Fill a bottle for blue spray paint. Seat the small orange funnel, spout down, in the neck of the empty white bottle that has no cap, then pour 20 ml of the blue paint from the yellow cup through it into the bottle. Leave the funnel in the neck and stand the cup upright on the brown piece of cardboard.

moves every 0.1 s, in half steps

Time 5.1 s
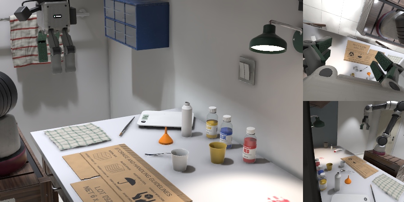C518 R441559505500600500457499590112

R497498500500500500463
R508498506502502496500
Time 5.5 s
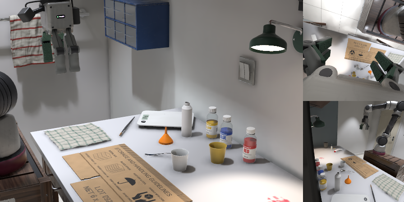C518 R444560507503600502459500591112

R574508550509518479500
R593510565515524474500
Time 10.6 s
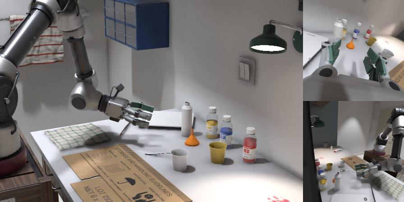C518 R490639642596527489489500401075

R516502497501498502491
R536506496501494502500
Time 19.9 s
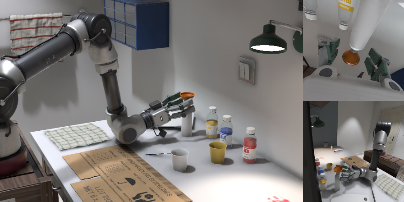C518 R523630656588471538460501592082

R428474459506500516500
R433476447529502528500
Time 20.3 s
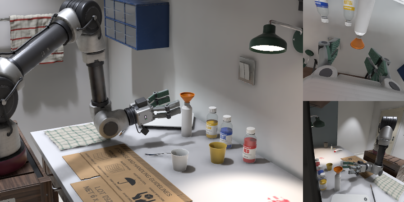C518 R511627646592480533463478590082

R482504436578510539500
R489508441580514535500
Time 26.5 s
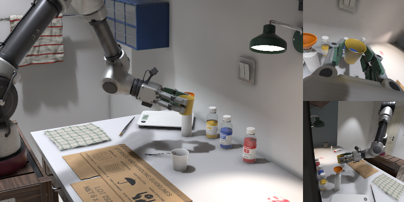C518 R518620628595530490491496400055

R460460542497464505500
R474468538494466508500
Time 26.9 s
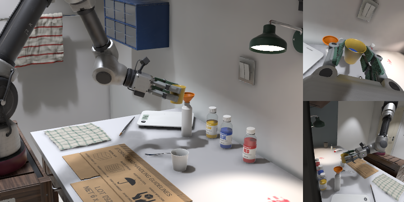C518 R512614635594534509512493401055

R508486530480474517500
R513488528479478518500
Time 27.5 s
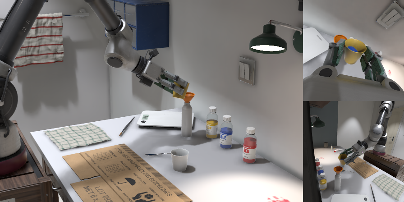C518 R516612644581555521540475412055

R514494517475480516500
R514494517476482512500
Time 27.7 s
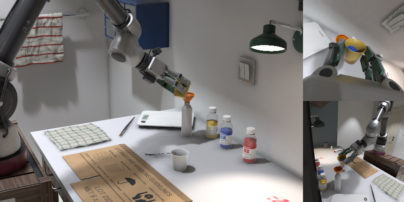C518 R518612646576561521547470417056

R510496515478484511500
R508496512484488509500
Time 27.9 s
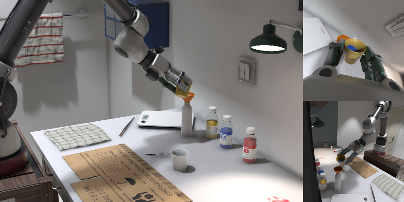C518 R519611648573566520553465422056

R507496508488492508500
R503498503493494504500
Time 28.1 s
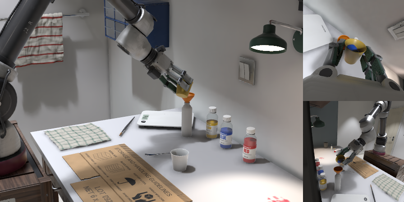C518 R520611649570568519556463425056

hold
hold
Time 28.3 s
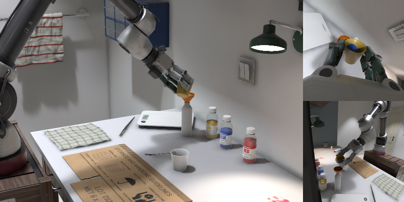C518 R520611649570569519557463427056

hold
hold
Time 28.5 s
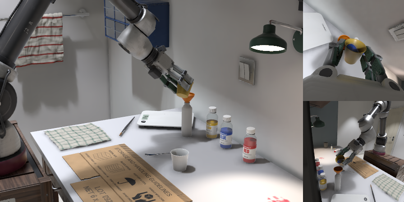C518 R520611649570569519557463427056

hold
R499496498
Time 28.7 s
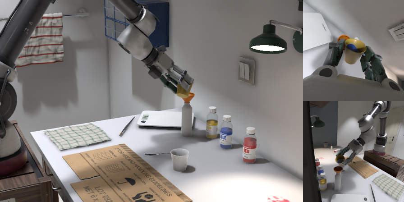C518 R520611649570569519557463427056

hold
hold
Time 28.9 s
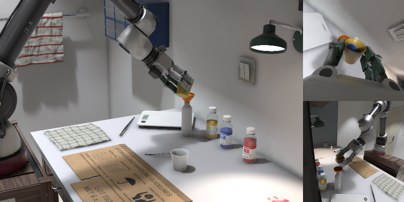C518 R520611649570569519557463427056

hold
hold
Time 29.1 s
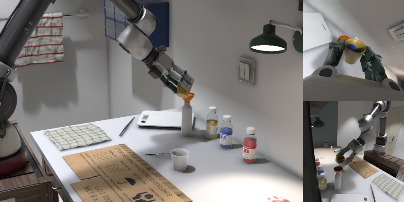C518 R520611649570569519557463427056

hold
hold
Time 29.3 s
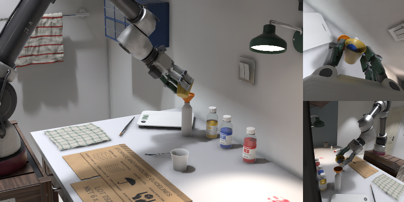C518 R520611649570569519557463427056

hold
hold
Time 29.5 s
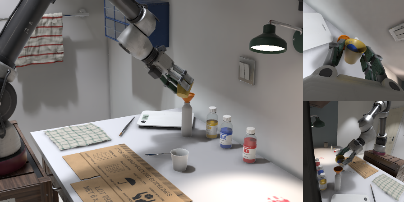C518 R520611649570569519557463427056

hold
hold
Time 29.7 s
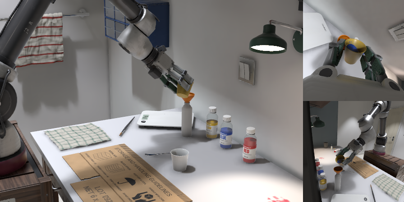C518 R520611649570569519557463427055

hold
hold
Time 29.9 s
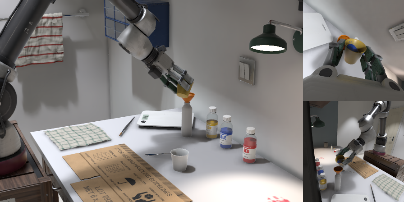C518 R520611649570569519557463427055

hold
hold
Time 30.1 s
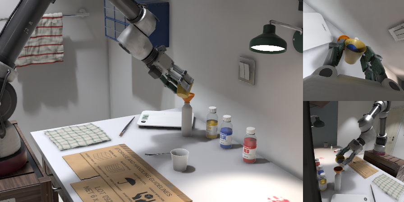C518 R520611649570569519557463427055

hold
hold
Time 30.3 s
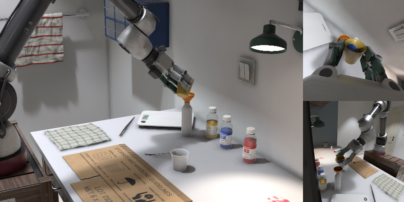C518 R520611649570569519557463427055

hold
hold
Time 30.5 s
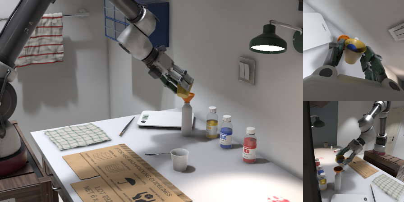C518 R520611649570569519557463427055

hold
hold
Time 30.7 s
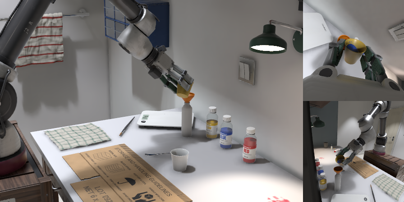C518 R520611649570569519557463427055

hold
hold
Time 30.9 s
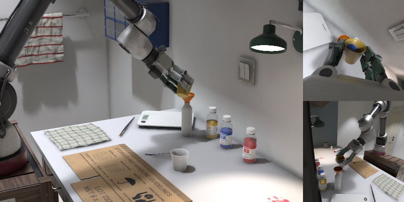C518 R520611649570569519557463427055

hold
hold
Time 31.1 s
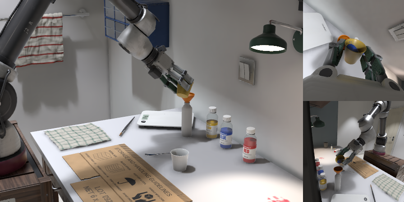C518 R520611649570569519557463427055

R499500498496500501500
R499504498490500503500
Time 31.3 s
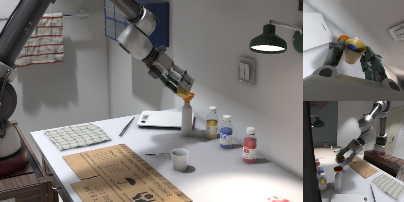C518 R520611649569570518557462427055

R500504500484500506500
R500500503481500508500
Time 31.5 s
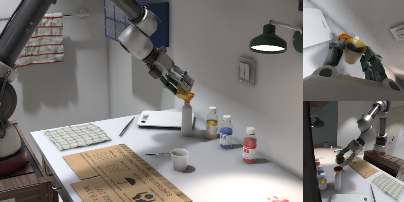C518 R521612649568572515558460429055

R500498503479500510500
R501502502477500510500
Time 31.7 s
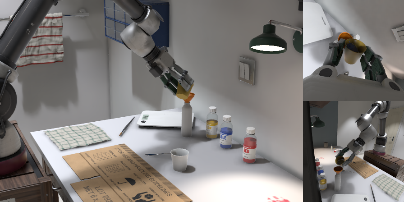C518 R521612650566575509559457432055

R501500502475500511500
R501496504474500509500
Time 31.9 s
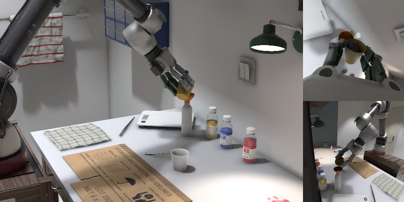C518 R521613650563578503561453436055

R500494506475500511500
R500496506475500511500
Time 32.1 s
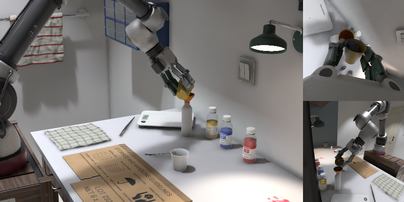C518 R521613650561579497562450440056

R501496504478500508500
R500498503480500507500
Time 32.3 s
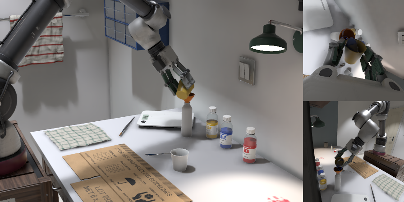C518 R521613651557582489565448445055

R500498503482500507500
R500498503487500506500
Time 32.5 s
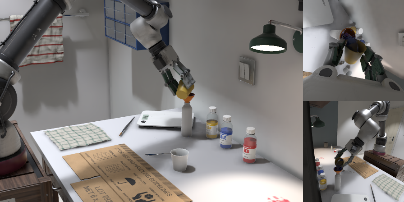C518 R521613651554582484566446448055

R498496501491500502500
hold
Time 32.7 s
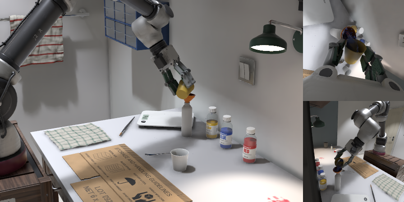C518 R521613652553582481567445450055

R499496498
hold
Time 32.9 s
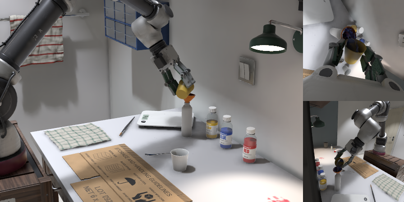C518 R521613652553582480567445450055

hold
R499496498502500499500
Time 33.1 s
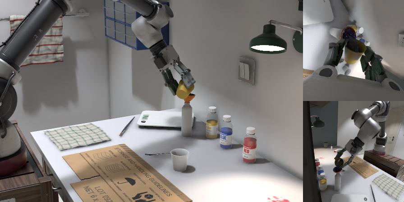C518 R522613652554582481567445450055

R497496497510500497500
R498498494518500493500
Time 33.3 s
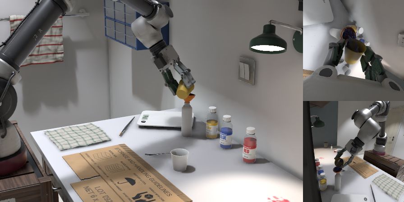C518 R522613652554582482566445449055

R498496491525500489500
R496496493528500489500
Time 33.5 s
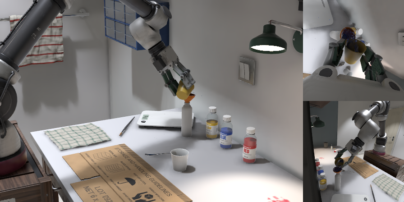C518 R522613651557581489564447445055

R496494493529500488500
R496496493531500487500
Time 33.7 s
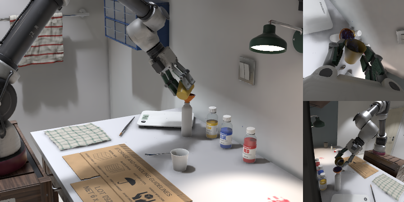C518 R521613650561580497562450440055

R495496494534500487500
R495494494532500488500
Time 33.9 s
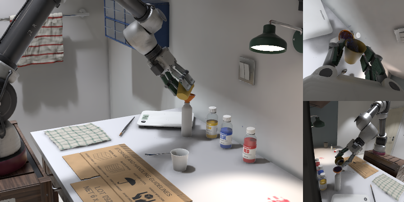C518 R521613650564576506560454434055

R496496495520500493500
hold
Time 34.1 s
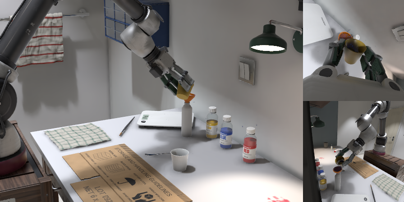C518 R521613649566574511559458431055

hold
hold
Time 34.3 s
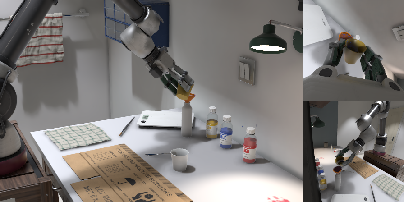C518 R521613649567573512558459430055

hold
hold
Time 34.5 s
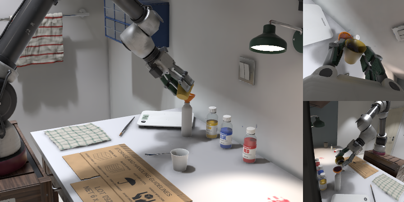C518 R521613649567574512558459430055

hold
hold
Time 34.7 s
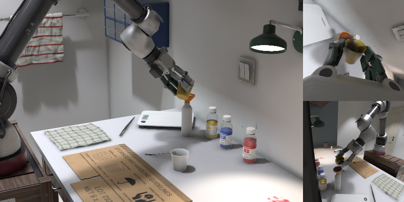C518 R521613649567574512558459430055

hold
hold
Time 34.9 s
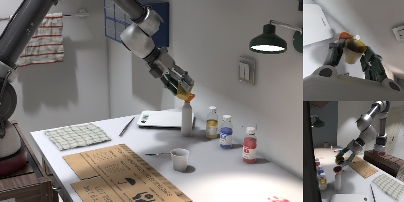C518 R521613649567574512558459430055

hold
hold
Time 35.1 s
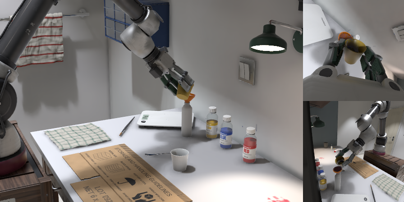C518 R521613649567574512558459430055

R496496495505502496500
R492496491510506494500
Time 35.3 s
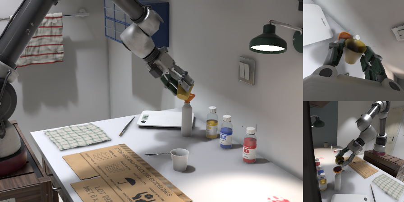C518 R521613649567573512558459430055

R488496486519510492500
R486498483523514490500
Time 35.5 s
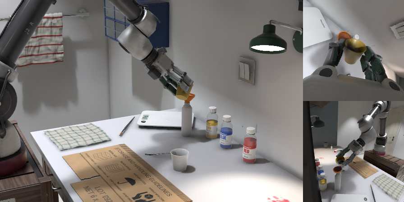C518 R520613648570570514554461426055

R483498483528516487500
R483498483528518484500
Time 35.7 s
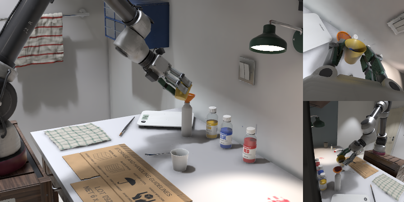C518 R518613646573566517549467419055

R483498480530520482500
R483498477528520481500
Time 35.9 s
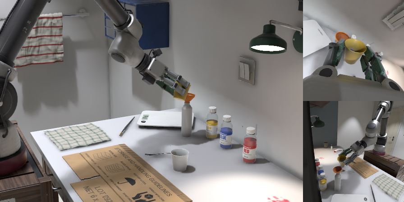C518 R517613644578560519542472413056

R480498477530520480500
R479500476529522478500
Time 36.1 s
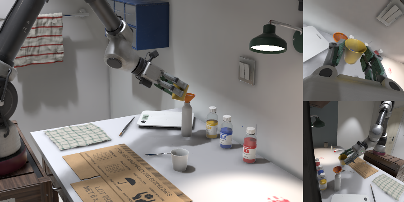C518 R516613643582555519537477410056

R478502474526524478500
R475504471523526478500
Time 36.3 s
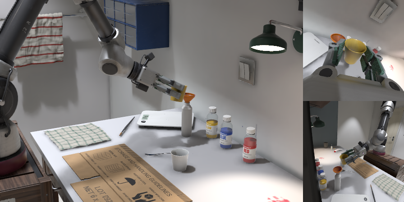C518 R513614640588545517526486405056

R468506472521528479500
R462512472518530482500
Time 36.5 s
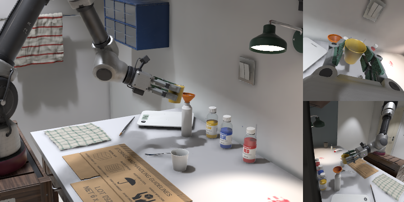C518 R510614637592538512517491402056

R454516474511536485500
R447522475505538490500
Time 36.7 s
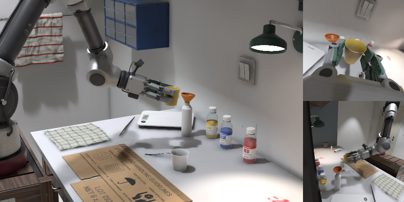C518 R506616635595532503505496400056

R441526477502540496500
R438528477500542497500
